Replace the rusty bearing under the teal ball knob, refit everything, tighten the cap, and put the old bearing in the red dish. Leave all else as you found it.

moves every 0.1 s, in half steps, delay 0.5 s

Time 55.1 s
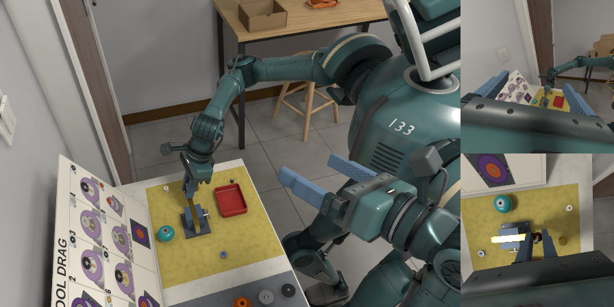C544 R465693416469594488462499592018e507647493 L526594344433511574571538559110e563663301

R500428500
R508432502
R522444501500498500500
R550486504500496500500
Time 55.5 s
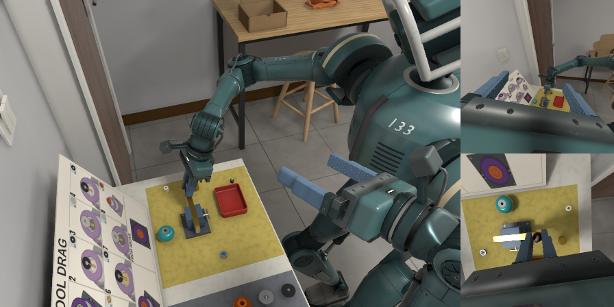C544 R465690416469594488462499592018e506647493 L526594344433511574571538559110e563663301

R574528507500494500500
R584558509500494498500
R582568509500492498500
R574576507500492498500
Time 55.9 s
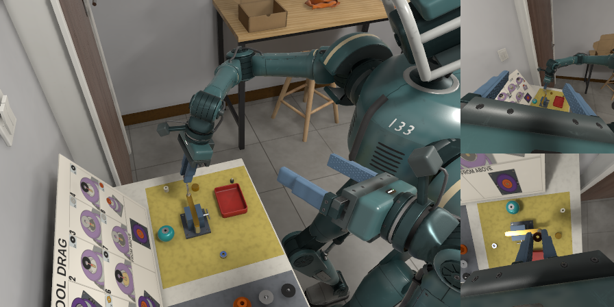C544 R466675417469594488462499592018e505641493 L526594344433511574571538559110e563663301

R562574505500494500500
R542564502500496500500
R524548501500496500500e510514506
R508528500
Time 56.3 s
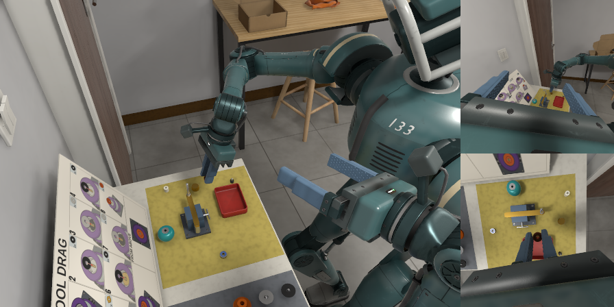C544 R481682418469594486458499591018e507643497 L526594344433511574571538559110e563663301

R502510500
hold
hold
R500520500
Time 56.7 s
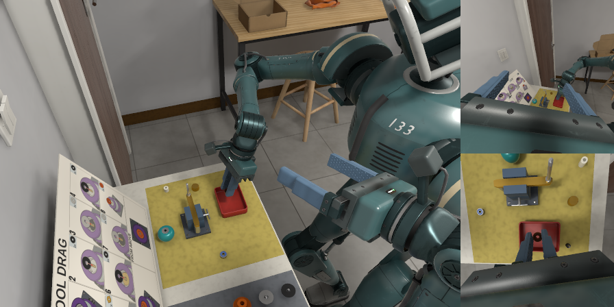C544 R492696419470594485454499589018e512650501 L526594344433511574571538559110e563663301

R500538500
R500542500
R500530500
R500516500
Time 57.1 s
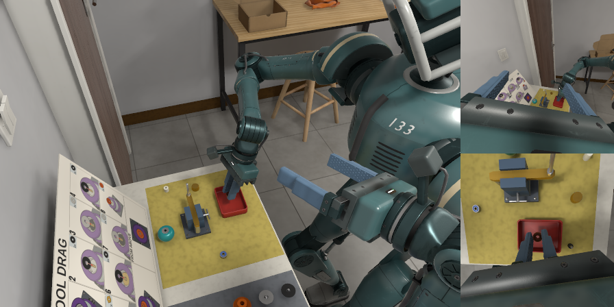C544 R493699419470594485453499589018e512650501 L526594344433511574571538559110e563663301

hold
hold
hold
R500500500500500500510
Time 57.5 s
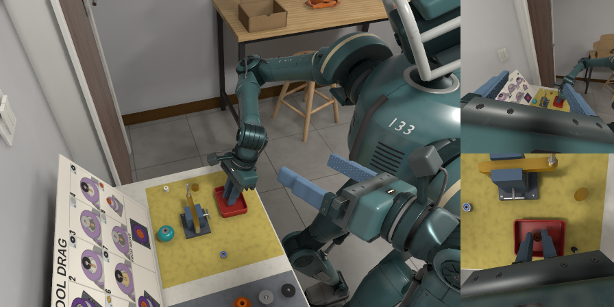C544 R492705419470594485453499588018e513653501 L526594344433511574571538559110e563663301

hold
hold
hold
R500488496500498500500
R498468488500494500500
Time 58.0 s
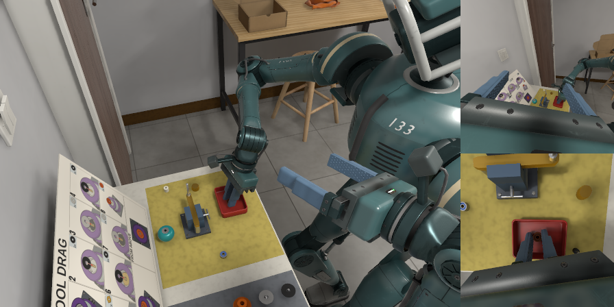C544 R493706419470594485453499588018e514654501 L526594344433511574571538559110e563663301

R497450466500490500500
R494448440500486500500
R491454418500484500503
R490466406500484500500
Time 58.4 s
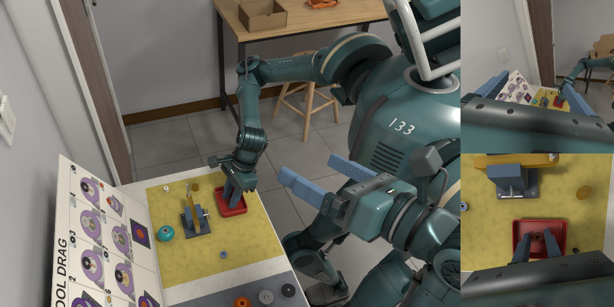C544 R493706419470594485453499588028e514654501 L526594344433511574571538559110e563663301

R490480398498484500500
R490494396498482500500e472498407
R490512402498484502500
R490528410498484502500
